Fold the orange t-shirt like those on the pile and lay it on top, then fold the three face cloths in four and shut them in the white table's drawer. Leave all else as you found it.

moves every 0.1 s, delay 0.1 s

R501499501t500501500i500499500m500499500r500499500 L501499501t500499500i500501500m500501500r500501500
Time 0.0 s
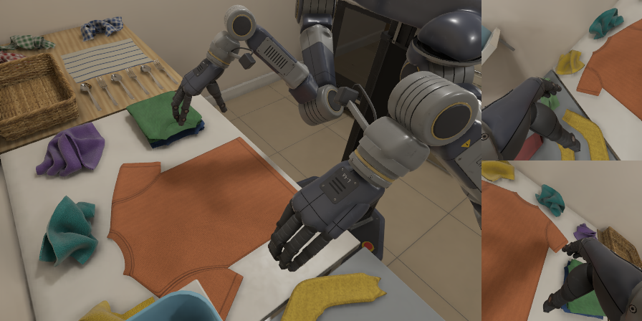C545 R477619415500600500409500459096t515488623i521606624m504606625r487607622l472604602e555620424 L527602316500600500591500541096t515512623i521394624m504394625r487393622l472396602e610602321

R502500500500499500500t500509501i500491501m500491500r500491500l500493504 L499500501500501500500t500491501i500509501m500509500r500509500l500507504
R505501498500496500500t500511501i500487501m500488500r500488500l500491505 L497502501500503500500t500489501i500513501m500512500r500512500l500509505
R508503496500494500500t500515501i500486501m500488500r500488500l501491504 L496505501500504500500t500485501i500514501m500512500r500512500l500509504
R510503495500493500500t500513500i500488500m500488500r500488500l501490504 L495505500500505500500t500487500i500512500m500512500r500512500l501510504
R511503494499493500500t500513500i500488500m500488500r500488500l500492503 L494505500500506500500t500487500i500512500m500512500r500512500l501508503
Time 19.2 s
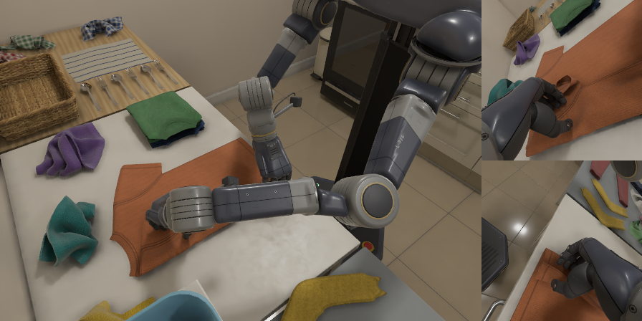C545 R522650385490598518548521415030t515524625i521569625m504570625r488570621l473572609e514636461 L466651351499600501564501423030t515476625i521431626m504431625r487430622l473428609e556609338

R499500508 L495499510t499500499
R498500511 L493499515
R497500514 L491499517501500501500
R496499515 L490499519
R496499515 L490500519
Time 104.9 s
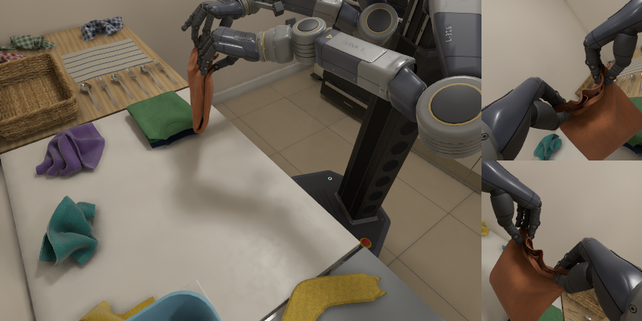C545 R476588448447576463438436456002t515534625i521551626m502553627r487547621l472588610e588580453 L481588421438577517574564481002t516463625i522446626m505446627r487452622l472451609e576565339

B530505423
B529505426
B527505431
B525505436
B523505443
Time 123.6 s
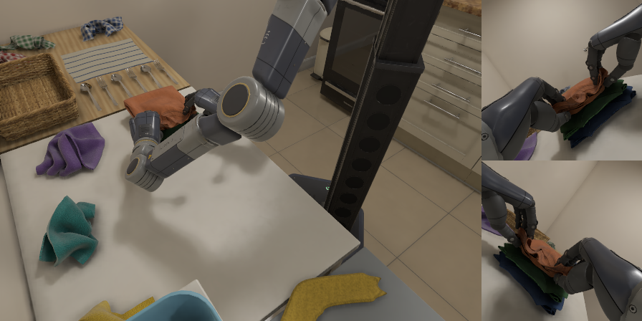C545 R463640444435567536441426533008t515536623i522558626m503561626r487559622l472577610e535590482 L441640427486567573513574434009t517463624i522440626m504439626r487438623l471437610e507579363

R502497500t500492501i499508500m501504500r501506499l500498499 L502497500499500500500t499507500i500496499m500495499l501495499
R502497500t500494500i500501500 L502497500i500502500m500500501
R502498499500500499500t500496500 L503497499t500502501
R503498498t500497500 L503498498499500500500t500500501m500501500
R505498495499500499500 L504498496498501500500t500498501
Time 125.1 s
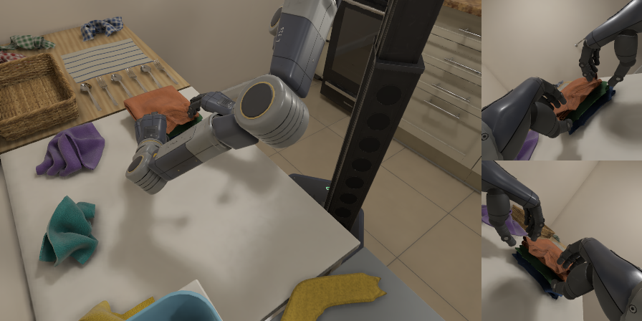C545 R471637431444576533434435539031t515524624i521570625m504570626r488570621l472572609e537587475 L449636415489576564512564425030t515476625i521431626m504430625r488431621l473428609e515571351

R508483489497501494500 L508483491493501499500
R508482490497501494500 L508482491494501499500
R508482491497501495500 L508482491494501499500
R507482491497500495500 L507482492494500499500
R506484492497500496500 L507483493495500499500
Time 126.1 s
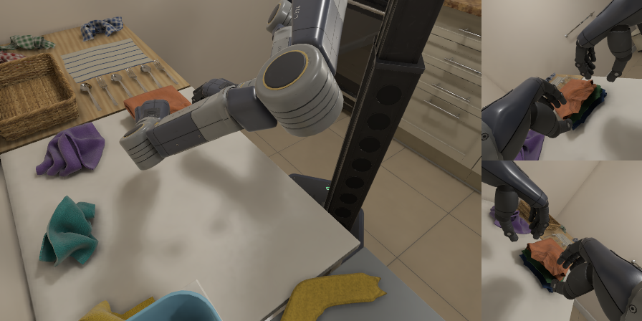C545 R477624422457587526426450545030t515524624i521570625m504570626r488570621l472572609e534585473 L455624407492587550513550414030t515476625i521431626m504430625r488431621l473428609e521554340

B501501506
B502503515
B503504526
B504506536
B505508546
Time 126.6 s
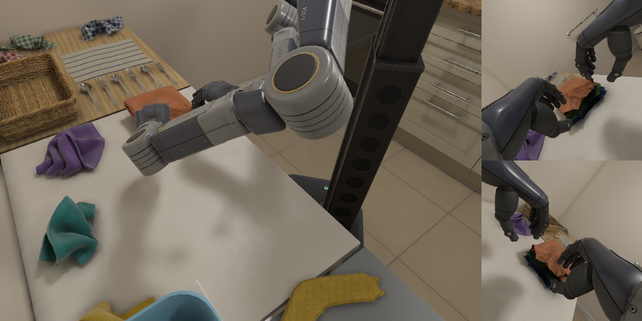C545 R478624417456587524424450542030t515524624i521570625m504570626r488570621l472572609e533585470 L456624401490587549517550415030t515476625i521431626m504430625r488431621l473428609e525554337

B506510554
B507511561
B507511567
B508512572
B508513575
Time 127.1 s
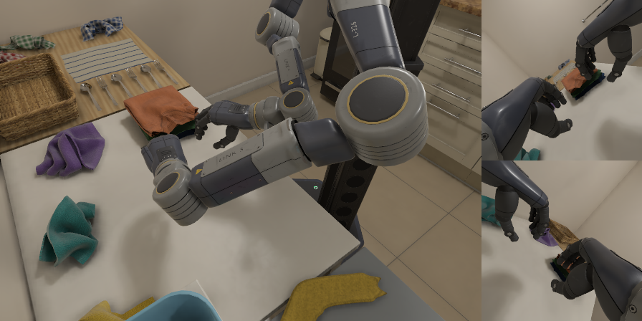C545 R483624392452587515417450524030t515524624i521570625m504570626r488570621l472572609e525585456 L465624372480586546534550421030t515476625i521431626m504430625r488431621l473428609e547555325

B508514577
B508514578
B509513577
B508513574
B508512569
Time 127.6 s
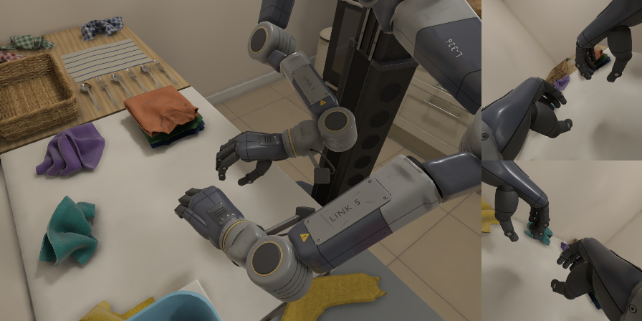C545 R499624362450587500414450499030t515524624i521570625m504570626r488570621l472572609e521585435 L488624337467586538556550434030t515476625i521431626m504430625r488431621l473428609e580554316

B507511564
B506510557
B505509549
B505507540
B504505531
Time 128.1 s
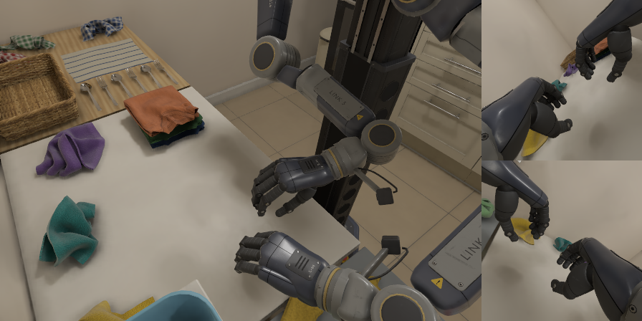C545 R518624341451586488416450479030t515524624i521570625m504570626r488570621l472572609e522585418 L513624315459586530570550449030t515476625i521431626m504430625r488431621l473428609e607554316

B502503521
B501501510
hold
hold
hold
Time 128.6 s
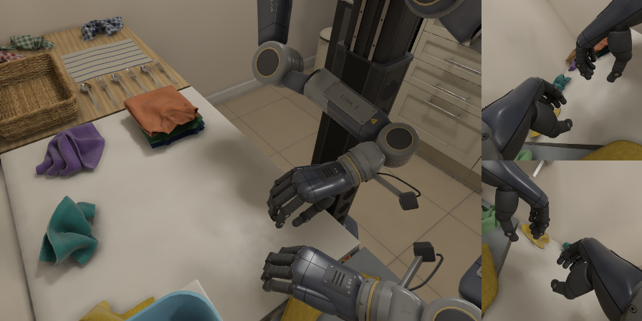C545 R524624337452586485418450473030t515524624i521570625m504570626r488570621l472572609e522585413 L521624310457586527573550454030t515476625i521431626m504430625r488431621l473428609e615554317

hold
hold
hold
hold
hold
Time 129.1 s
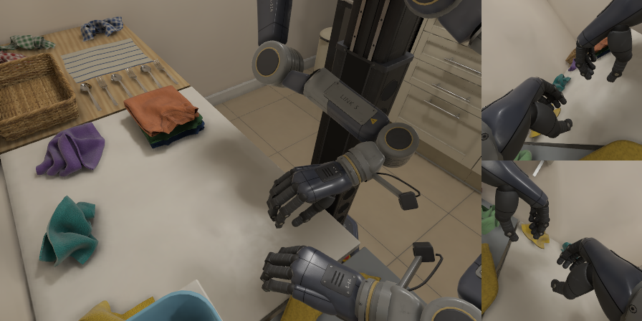C545 R524624337452587485418450473030t515524624i521570625m504570626r488570621l472572609e523585413 L520624310457586527573550454030t515476625i521431626m504430625r488431621l473428609e614554317

Le501508504
Le503515509
Le503519511
Le502520512
R497497503500499500500 L499497500500499499500e500514508
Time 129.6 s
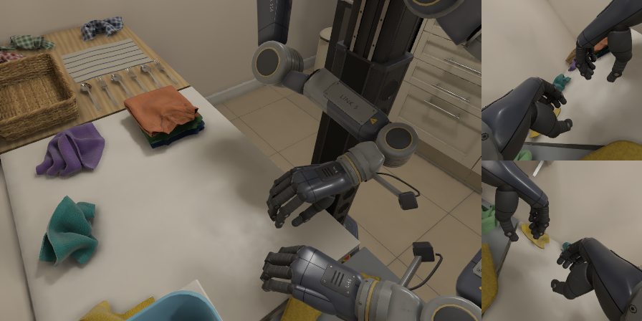C545 R524624337452587485418450473030t515524624i521570625m504570626r488570621l472572609e522585413 L520624310457586527573550454030t515476625i521431626m504430625r488431621l473428609e616560320

R492494506501497499500 L496493497499498498500e499503502
R487491509501495497500 L493490494499497498500e499495496
R483489510501494497500 L491488492498496497500
R480487511502494497500 L490485491498495496500
R478485511502493497500 L489484490498495496500
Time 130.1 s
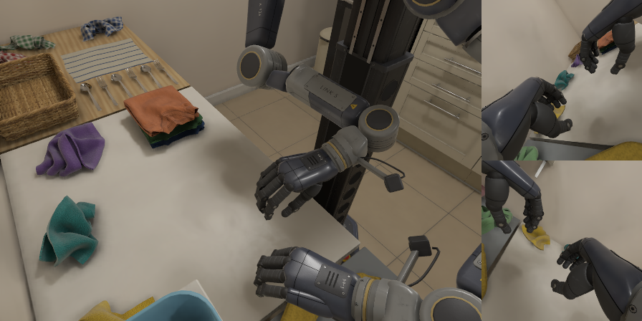C545 R518620340457589483418454466030t515524624i521570625m504570626r488570621l472572609e514589419 L517620306460589523578546457030t515476625i521431626m504430625r488431621l473428609e616561321

R475484511503492496500 L487483490498494496500
R473483511503491495500 L485482489498493496500e495486491
R471482510503490495500 L483481488498493495500e492486490
R469482508503490495500 L481480489498493494500e490483488
R468481506503490495500 L480480489497492494500e488478486
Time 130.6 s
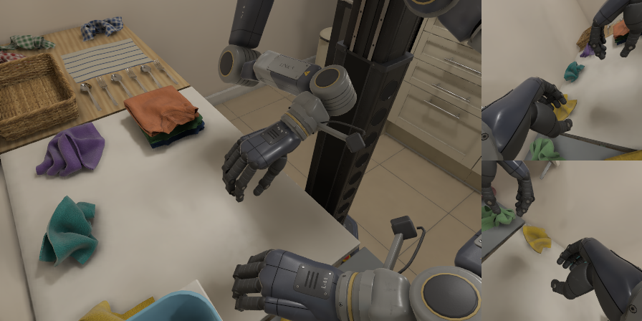C545 R503611345468593482422464450030t515524624i521570625m504570626r488570621l472572609e502595431 L509610299466593515586537466030t515476625i521431626m504430625r488431621l473428609e613552315

R468481504503489495500 L479481489497492494500e485473485
R468481501503489495500 L478481490497492494500e481472485
R469481498503489495500 L477481491498492495500e480473487
R469482495503489496500 L477482492498492495500
R470483493504488496500 L477483492498493494500
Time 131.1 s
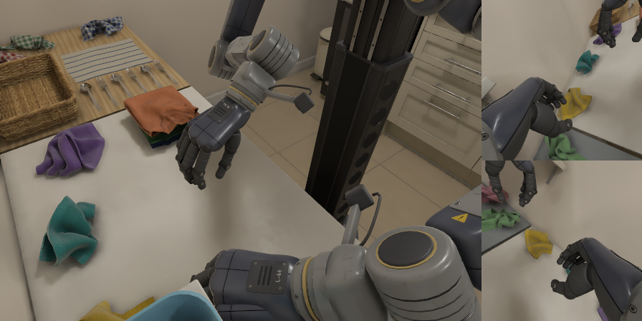C545 R486601345482597482431475432030t515524624i521570625m504570626r488570621l472572609e494596439 L497600292475597506594525478030t515476625i521431626m504430625r488431621l473428609e604538307

R471484493504488497500 L476484493499493495500
R471485492504489497500 L476486494499493495500
R472486492504490497500 L476485495499493496500
R473487492503491497500 L473478494498494496500
R474490494503492497500 L470472493498496494500
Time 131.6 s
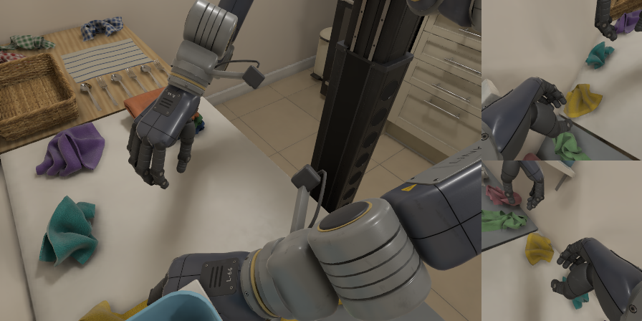C545 R471593340491599488446485417030t515524624i521570625m504570626r488570621l472572609e484589435 L488598289482598503598518492030t515476625i521431626m504430625r488431621l473428609e592526303

R499501504499501500500 L497499503500500500500t500499499i500501500m500501500l500501500 B500500500
L500499504499503498500
hold
hold
hold
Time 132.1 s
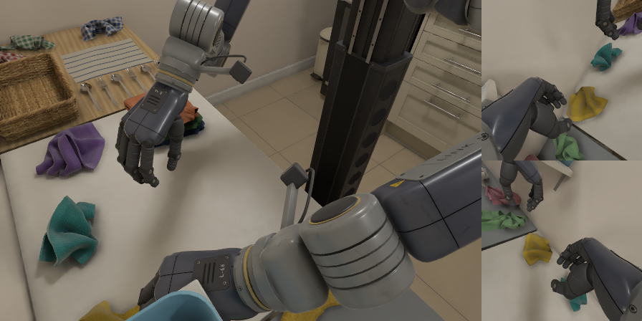C545 R469592340492599487446485417030t515524624i521570625m504570626r488570621l472572609e482588435 L485598290479598502598521495028t515475624i521432625m504431625r488430621l473429609e592527303

hold
R501502501e498503498 L501501500e496501499
R500508502e498509499 L501507501e497509500
R500516502e499516499 L501516502e498517500
R500522502e501521500 L500522501e498523499
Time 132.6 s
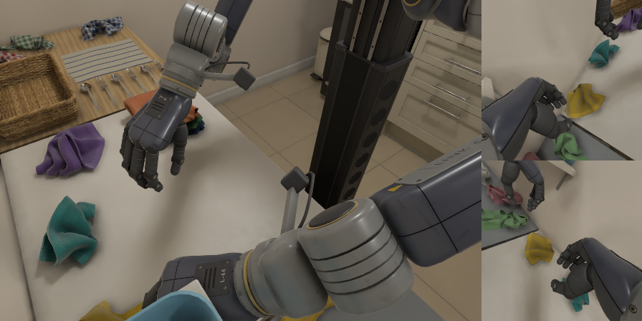C545 R470595340491599487446485417030t515524624i521570625m504570626r488570621l472572609e482590434 L486600289481598502598519494028t515475624i521432625m504431625r488430621l473429609e591527303

R500526501e502523501 L500527501e498527499
R500523501e501521500 L501524502e499524500
R501521502e500520500 L501521502e499522500
R500518502e499519499 L501518502e499520500
R500518502e499519499 L500518502e499521500
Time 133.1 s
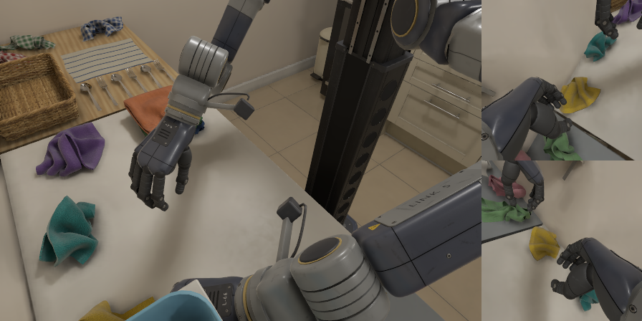C545 R470608340492599488446485417030t515524624i521570625m504570626r488570621l472572609e483602435 L486613289482598502598518494028t515475624i521432625m504431625r488430621l473429609e591540303

R500518501e499519498 L500518502e499520500
R500520501e500520499 L500519501e499521500
R500518501e499519499 L500518501e499521500
R501513502e498517497 L501513501e500517500
R501505502e498509497 L501505502
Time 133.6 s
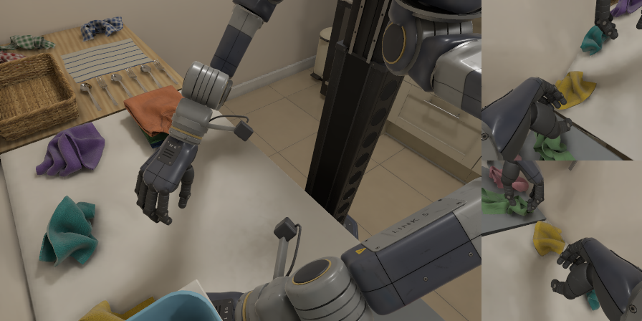C545 R470619340491599488446485417030t515524624i521570625m504570626r488570621l472572609e483613435 L486625289482598502598518494028t515475624i521432625m504431625r488430621l473429609e591551303

hold
hold
hold
hold
R498502497501499500500t500503500i500498501m500497500r500497500l500497500 L502499502t500498500i500502500m500502500r500503500l500502500
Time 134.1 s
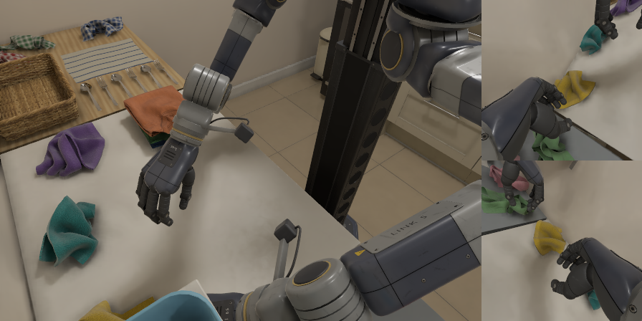C545 R470620340491599487446485417030t515524624i521570625m504570626r488570621l472572609e482616434 L486625289482598502598518494028t515475624i521432625m504431625r488430621l473429609e591552303

R495503494501498499500t500504499i500499500m500498499 L504499504500501500500t501495499i500504499m500501500
R493504490501497499500t501515497i499494499m500495499 L506499506t500498500i500502500m500502500
R492506488501496499500t500504499i500497499m500499499 L507499508500502500500t501493499i500504499
R492508486502496499500t501510497i500493498m500497499 L510498510t500501501i500499500
R490509484502496499500t499493502i500501501m500501501 L512498511499502500500t500495499i500503499m500501500
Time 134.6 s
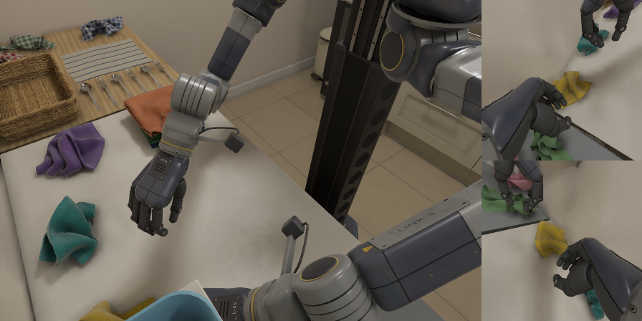C545 R467622335493599489450488414016t516534623i521565625m504566625r488567621l472569609e481613432 L489625291482598503598518492022t515471624i521435625m504433625r488433621l473431609e593552304

R490511482502495499500 L514498512499503500500t499504501i500498501
R489512481502494499500 L516498513500503500500
R490513481502494499500 L518497515500503499500
R490514481502494498500 L520497516500503499500
R491515482502494498500 L522497517500504500500
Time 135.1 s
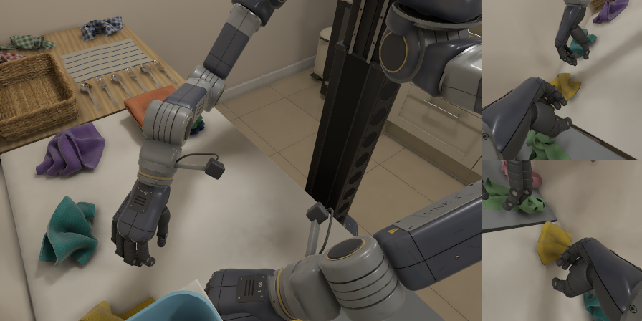C545 R461630324497600495460494409024t515527625i521566626m504567626r488567621l472569609e478607425 L498624298483598503598518487024t515473624i521434626m504434625r488433621l473431609e601550306

R492515483502495499500 L522497517500504500500
R494515484502496500500 L523497518500504500500
R495515485501497500500 L524496518500504500500
R496515487 L524496518500504500500e521501512
R496514488500499500500 L523496517500504499500e520502512
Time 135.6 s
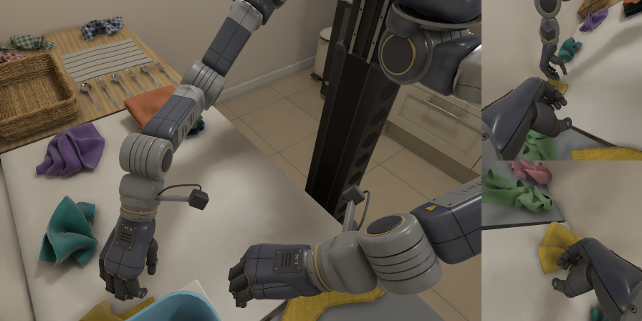C545 R457638315499600499467499406024t515527625i521566626m504567626r488567621l472569609e479599417 L509623306482598504596518480024t515473624i521434626m504434625r488433621l473431609e613549312

R497513490501498500500 L521496516500504499500
R498510492 L519497514500503500500
R499508495500499500500 L516498511500502500500
R500506497 L512498509500501500500
R500503499500500500500 L506498506500501500500
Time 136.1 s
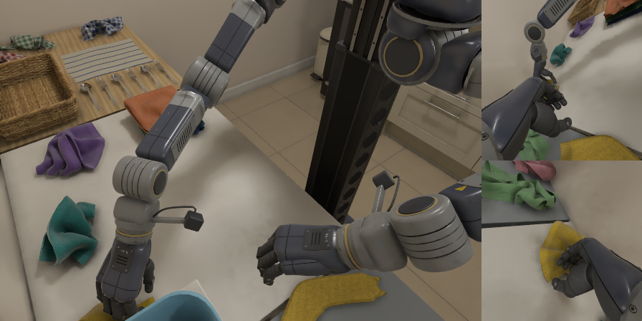C545 R456645309500600500470500405024t515527625i521566626m504567626r488567621l472569609e482593410 L521621314483598504595518474024t515473624i521434626m504434625r488433621l473431609e623549319

L502499503
R500499501
hold
hold
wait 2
R500501502 L502501507
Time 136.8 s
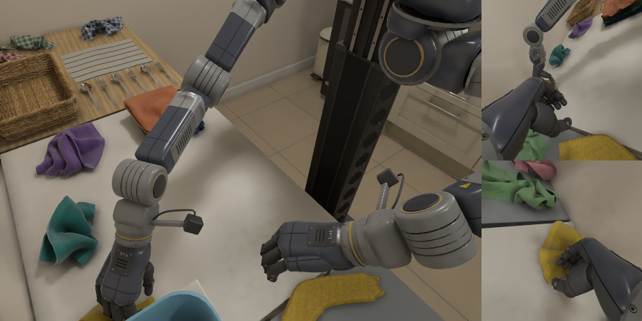C545 R456646308500600500470500405024t515527625i521566626m504567626r488567621l472569609e482592409 L522621315483598505595518474024t515473624i521434626m504434625r488433621l473431609e625548320

R500503502 L504503513
R501505502 L507506519
R501507502 L508508525
R500508502 L509510529
R500508501 L510510530
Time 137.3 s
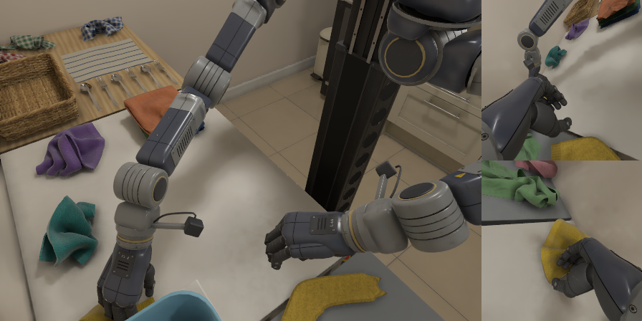C545 R455649308500600501470501405024t515527625i521566626m504567626r488567621l472569609e483592409 L524624322483598505595518474024t515473624i521434626m504434625r488433621l473431609e627547322

R501508501 L510510529
R501506501 L509509527
R501505502 L507507522
R500504502 L505504515
L503502508
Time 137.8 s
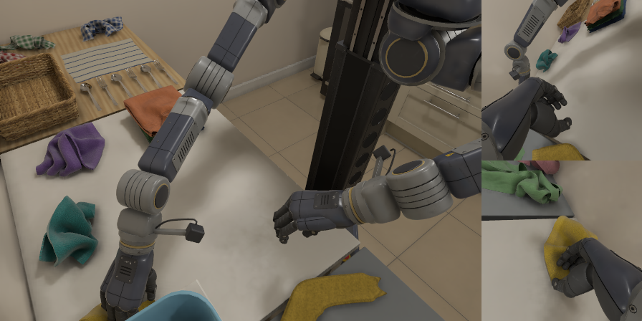C545 R455652308500600500470500405024t515527625i521566625m504566625r488567621l472569609e484592408 L529629337483598505595518474024t515473624i521434626m504434625r488433621l473431609e629545324

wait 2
Rm499501500
Rt501501499i501502500
hold
R500503502t500506499i500496500m500496500r500496500l500495500
R500503501t500504500i500497500
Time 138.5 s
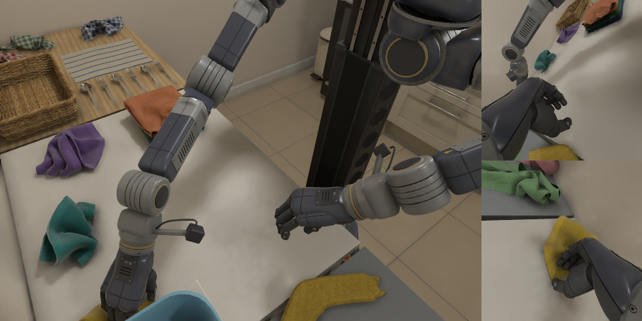C545 R455653308500600500470500405023t515527624i521566625m504566625r488567621l472569609e484592407 L530630338483598505595518474024t515473624i521434626m504434625r488433621l473431609e629545324

R500503500i500497501r500496500l500495500
R500503501t500503500i500496500m500496500r500496500l500495500
R500503501i500496501m500496501r500496500l500495500
R500503500t500503500i500495500r500496500l500495500
R500504500t500503500i500495500m500496500r500496500l500495500
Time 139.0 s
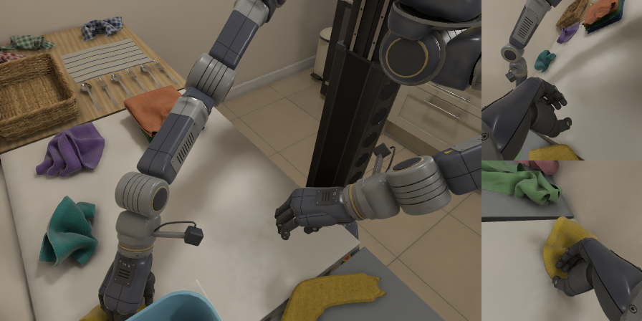C545 R455653306500600500470500405013t515532624i521559625m504560625r488561621l472561609e485589405 L530630338483598505595518474024t515473624i521434626m504434625r488433621l473431609e629545324

R500504501t500503500i500495500m500495500r500496500l500495500
Rt500504500i500495500r500496500l500495500
R501504503t500504500i500495500m500496500r500496500l501495500
Rt500504500i500495499m500495500r500496500l501495500
Rt500505500i500495499r500496500l501495500
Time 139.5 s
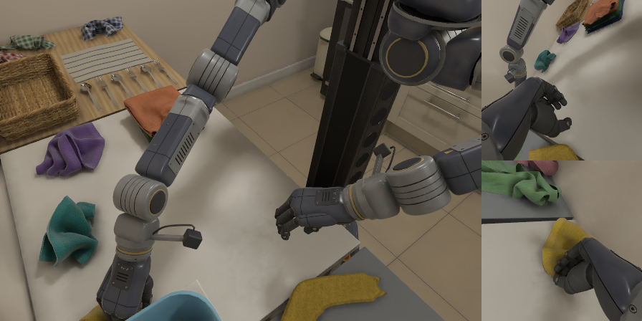C545 R455653305500600500470500405002t515535624i521552626m504553625r488555621l472554609e487585402 L530630338483598505595518474024t515473624i521434626m504434625r488433621l473431609e629545324

Rt500505500m500495500r500496500
Rt500506500r500495500l500498500
Rt500507500r500495500
R500504504t500508499
Rt501512496i499495498m501497499
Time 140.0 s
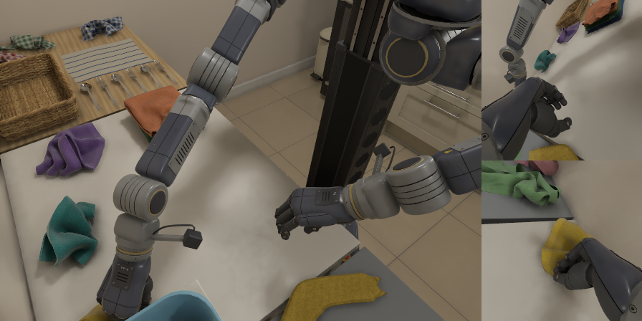C545 R455652305500600500470500405000t515538626i521548625m503548626r488549622l473549609e487585402 L530630338483598505595518474024t515473624i521434626m504434625r488433621l473431609e629545324

Rt503529487i498486494m501492496
Rt506542475i497478488m502488493 L499499501
Rt507544472i496474486m501488493 L496498501499500502500
L491494500499499505500
Rt508538475m502489494 L485490499498498509500
